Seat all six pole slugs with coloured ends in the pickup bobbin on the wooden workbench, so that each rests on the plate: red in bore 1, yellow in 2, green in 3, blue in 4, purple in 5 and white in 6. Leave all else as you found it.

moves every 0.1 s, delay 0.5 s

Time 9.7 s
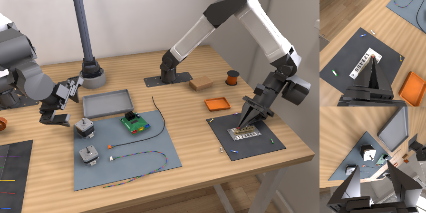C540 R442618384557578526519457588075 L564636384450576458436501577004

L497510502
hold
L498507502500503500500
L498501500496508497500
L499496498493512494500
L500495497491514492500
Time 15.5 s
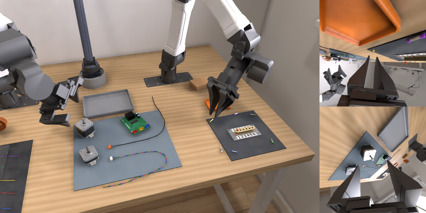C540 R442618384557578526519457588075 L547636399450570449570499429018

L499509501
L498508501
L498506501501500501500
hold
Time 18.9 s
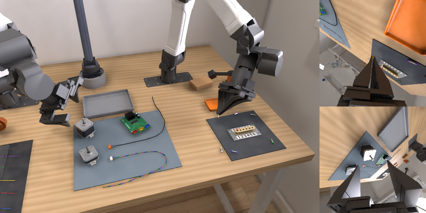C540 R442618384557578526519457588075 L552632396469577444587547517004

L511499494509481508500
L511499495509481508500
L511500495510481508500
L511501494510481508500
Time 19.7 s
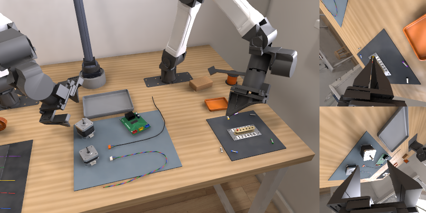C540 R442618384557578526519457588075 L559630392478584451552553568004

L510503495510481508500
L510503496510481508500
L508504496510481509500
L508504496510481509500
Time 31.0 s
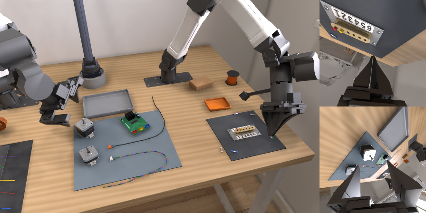C540 R442618384557578526519457588075 L587634376506577437591521535003

L491487503504482510500
L490488503504482510500
L491489503504483510500
L492492504505483510500
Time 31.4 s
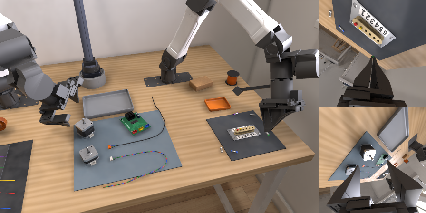C540 R442618384557578526519457588075 L583632378508583445574532559003

L493494505505483510500
L493497506505483511500
L493500506505483511500
L494501506506482511500
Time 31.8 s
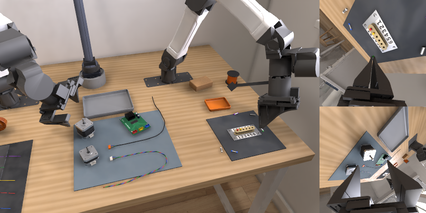C540 R442618384557578526519457588075 L579630380506588453552537577003

L495502506506482511500
L494503505506481513500
L493503504505482513500
L493503503505482513500
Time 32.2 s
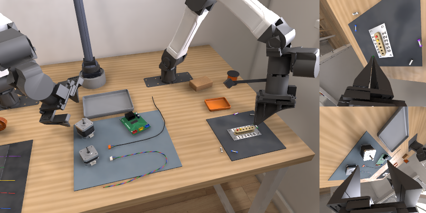C540 R442618384557578526519457588075 L575629382502592461527537589003

L494504503505482513500
L495506503506482513500
L496506502505482513500
L498505501505482513500
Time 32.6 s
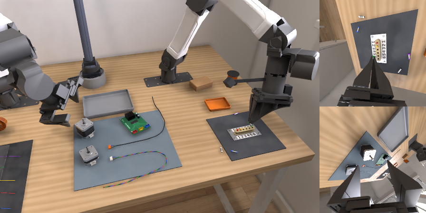C540 R442618384557578526519457588075 L572630384496594467500533595003

L499505500505482513500
L500506499505482513500
L501506499505482512500
L502506499505484511500
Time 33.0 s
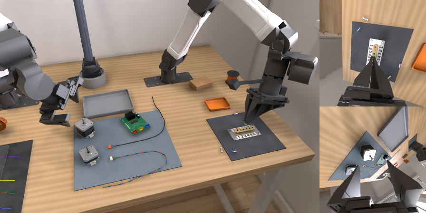C540 R442618384557578526519457588075 L570631386487595473472523593003

L502505499504486510500
L502504498503489508500
L502503498502492506500
hold
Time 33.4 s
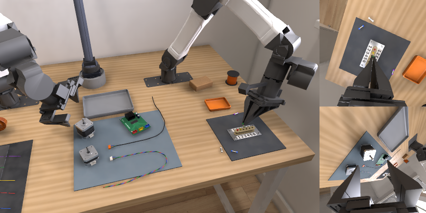C540 R442618384557578526519457588075 L569633386479595475451512586003

hold
hold
hold
hold
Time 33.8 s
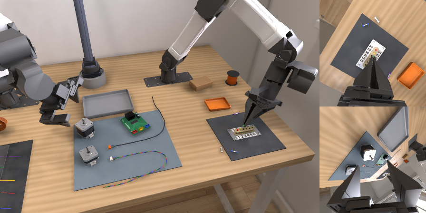C540 R442618384557578526519457588075 L570634386473593476437501577003

L497504499501500501500
L494506498
L496508501498500505500
L497510504495500510500
L498511505493501514500
L499512505492501515500
L500513506492501515500
L501514506493501513500
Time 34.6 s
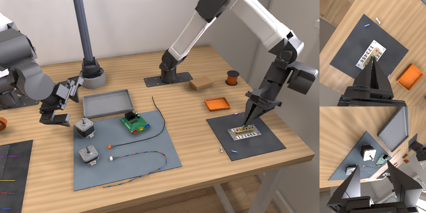C540 R442618384557578526519457588075 L569635385472593476435501576003

L499513505496501509500
L498510503499501504500
L498510503
hold
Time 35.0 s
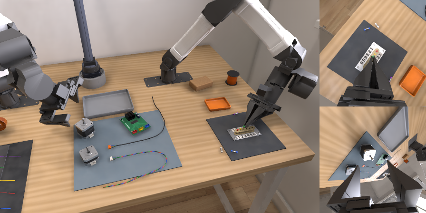C540 R442618384557578526519457588075 L569635385458583464436500577003

L499510504502501501500
hold
hold
L500500500500500500500
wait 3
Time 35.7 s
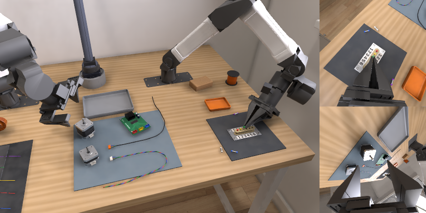C540 R442618384557578526519457588075 L569636386450575458436500577003

L500501500500500500515
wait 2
L501498500501503495500
L502494498502506488500
L502491498502509483500
L501489498502510480500
L500488496503510480500
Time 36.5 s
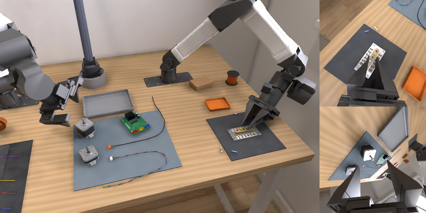C540 R442618384557578526519457588075 L569636385450575457436500577018

L498488494503509480500
L496489492503509480500
L495490491503509480500
L494490489504509481500
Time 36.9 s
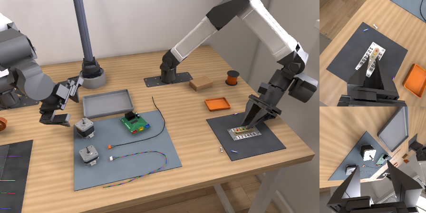C540 R442618384557578526519457588075 L569635385457582463442506582018

L493491488504508481500
L492492487503508481500
L492492487502509480500
L492494486503510481500
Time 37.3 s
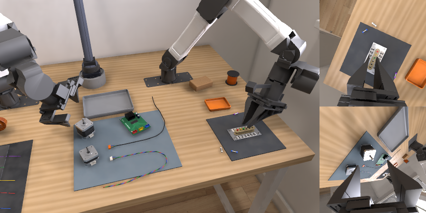C540 R442618384557578526519457588075 L569632382476593471456516588018

L492495486503510481500
L491496486503510481500
L491496486502509480500
L492497487502509480500
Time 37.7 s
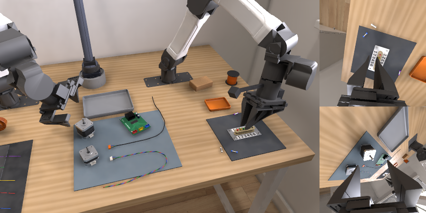C540 R442618384557578526519457588075 L566630378494597477469520593018

L492499488503510481500
L492500489503510481500
L493501490503509481500
L494502492503509481500
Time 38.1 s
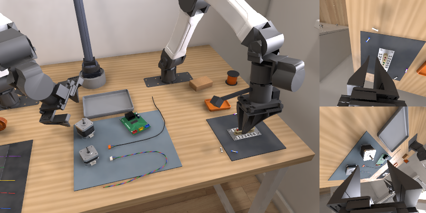C540 R442618384557578526519457588075 L563629373515597481487521597018

L495503493503510481500
L496503496503510481500
L497503498502509481500
L498503499502508482500
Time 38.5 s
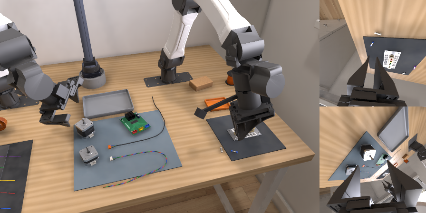C540 R442618384557578526519457588075 L560630367540590481506518598018

L498503500502507485500
L499502500502506488500
L499503501502504492500
L499501501501502495500
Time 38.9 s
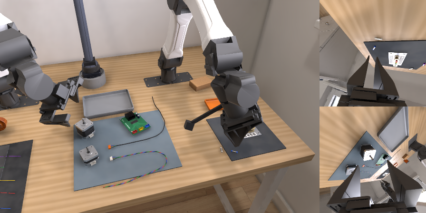C540 R442618384557578526519457588075 L558632365556580480520511597018

hold
hold
hold
hold
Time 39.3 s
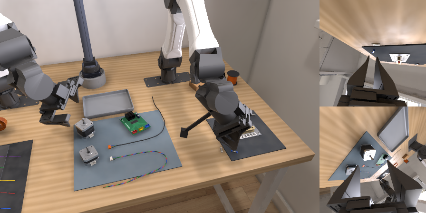C540 R442618384557578526519457588075 L557635365569569477530502595018

L499506501
L499513501500499500500
L499514502501498500500
L500512502
L500511502
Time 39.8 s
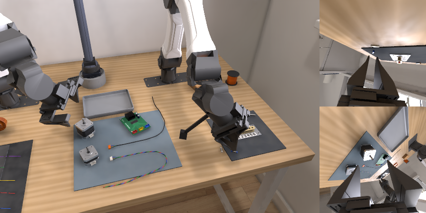C540 R442618384557578526519457588075 L557635365571567476532501595018

L500510502501500500500
hold
L499508502
hold
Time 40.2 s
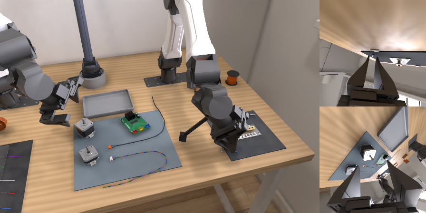C540 R442618384557578526519457588075 L557638365571567477530501595018

hold
hold
L499508502501500500482
hold
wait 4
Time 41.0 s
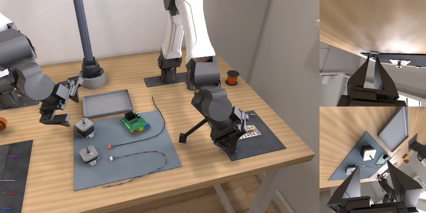C540 R442618384557578526519457588075 L557639364571566476531502595009

L501502501500496506500
L502495499498492511500
L503488499497490515500
L505485500496489516500
L507484504495488517500
L507484508495488517500
L508485511495488517500
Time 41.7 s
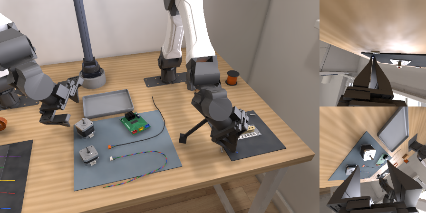C540 R442618384557578526519457588075 L558639365570568477529502596004

L510485513495487517500
L511487514495487517500
L512490514495488517500
L512493515496488517500
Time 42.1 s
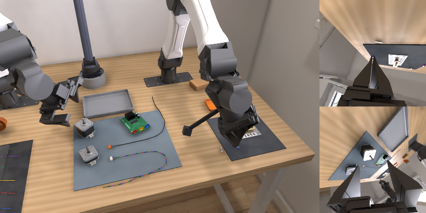C540 R442618384557578526519457588075 L559633365557580483514511598004

L513495516496487517500
L512499516497487517500
L512503516497487518500
L511505516497488518500
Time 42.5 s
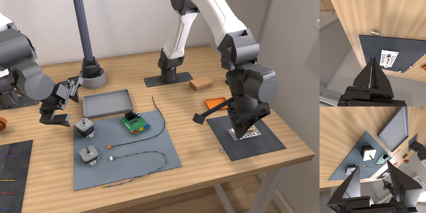C540 R442618384557578526519457588075 L563631372537592488492516598004

L510505516497487518500
L509505513497487518500
L508506510496487518500
L506508506496487517500
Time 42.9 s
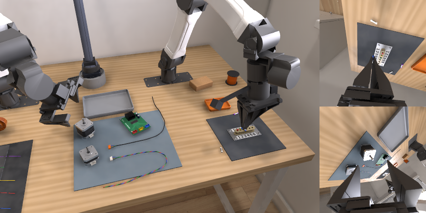C540 R442618384557578526519457588075 L567629378520597488474517595004

L504509504497488517500
L503508501497489516500
L503507500497490514500
L502506499498492510500
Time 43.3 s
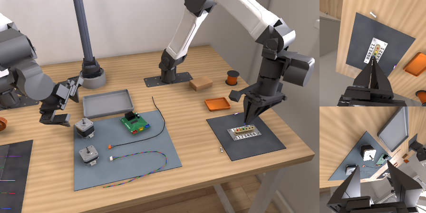C540 R442618384557578526519457588075 L571631384496599485454511588004

L502504499499495507500
L502502499499497504500
L502502499
hold
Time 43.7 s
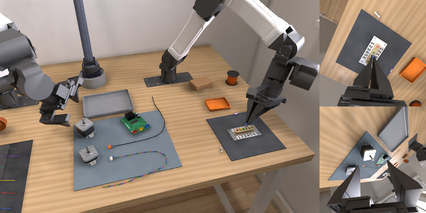C540 R442618384557578526519457588075 L572634386478595479440503580004

hold
hold
L497503498500500501500
L494504497
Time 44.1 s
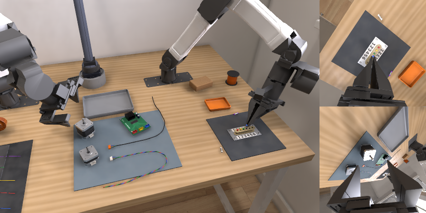C540 R442618384557578526519457588075 L572634386472593476435500576004

L497506500497500506500
L498508503495500511500
L499509504493501513500
L500510504492501514500
L501512505491501514500
L502513505491501513500
L500512504495501509500
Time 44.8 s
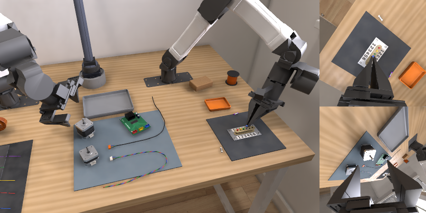C540 R442618384557578526519457588075 L572635386471592475435501576004

L498509502499500504500
hold
hold
L499510503
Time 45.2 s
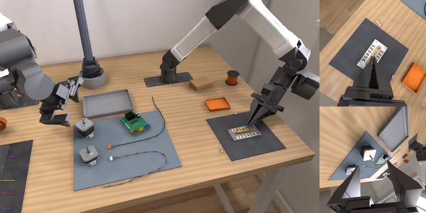C540 R442618384557578526519457588075 L572636386454580461436500577004

hold
hold
L500500500500500500500
hold
hold
hold
L500501500500500500514
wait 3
L500499500502501498500
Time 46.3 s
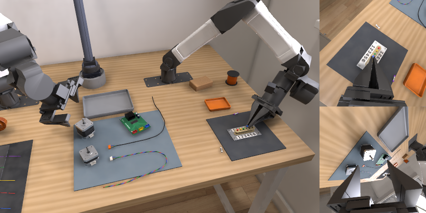C540 R442618384557578526519457588075 L572636386449575458436500577004

L500496499505501493500
L500493500508502487500
L501489502510503482500
L501486505511503480500
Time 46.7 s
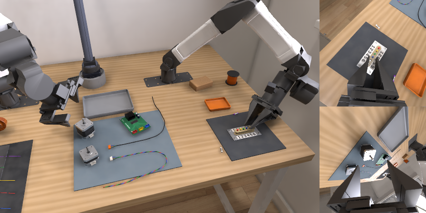C540 R442618384557578526519457588075 L572636386449575458436500577018

L501486508511502480500
L500488511511502481500
L499490514512502481500
L498491515512502481500
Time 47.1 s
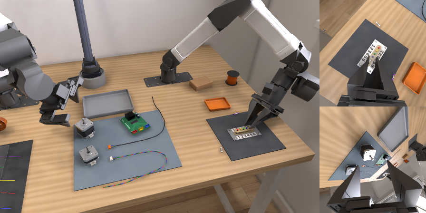C540 R442618384557578526519457588075 L572635386459585466438501578018

L498492515511502481500
L498493516511502481500
L497495517511502481500
L497497517510502481500
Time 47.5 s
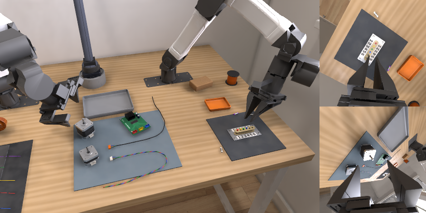C540 R442618384557578526519457588075 L572631389479595479441505581018

L498498516510502481500
L498500515510502482500
L498501514511502481500
L497503513511502481500
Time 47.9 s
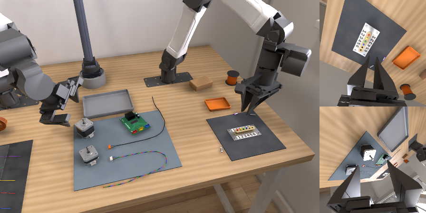C540 R442618384557578526519457588075 L572629396503600495445506583018

L498504510510503481500
L498506508510503481500
L498510506511502482500
L498512503512502483500
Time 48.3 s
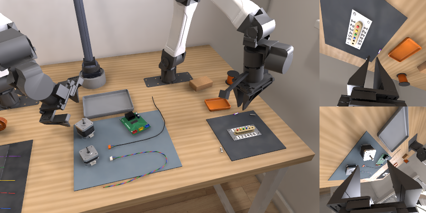C540 R442618384557578526519457588075 L571629402527596509449506586018

L499511501511502484500
L499510501509502487500
L498508502506502491500
L499506501504501494500
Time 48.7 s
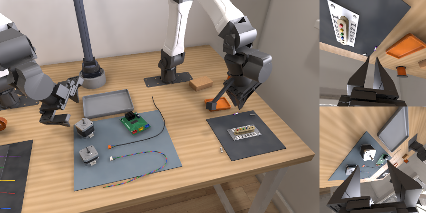C540 R442618384557578526519457588075 L570632406552582522455505589018

hold
hold
hold
hold
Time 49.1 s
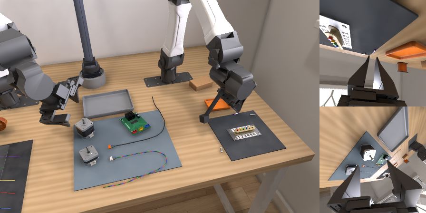C540 R442618384557578526519457588075 L569635406566569529458503591018

hold
L501508503501499500500
L502512505502498500500
L500513504
L499511502501499500500
L499509502
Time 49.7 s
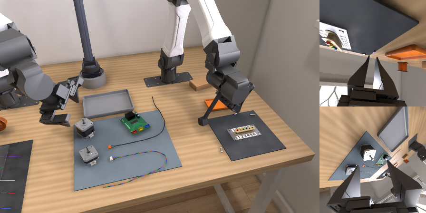C540 R442618384557578526519457588075 L569635406568567530458502591018

L500508502
hold
hold
L499507502501500500500
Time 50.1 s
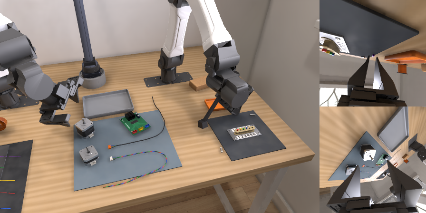C540 R442618384557578526519457588075 L569639406567567531457502590018

hold
hold
L500507502501499501482
hold
L498507501501500501500
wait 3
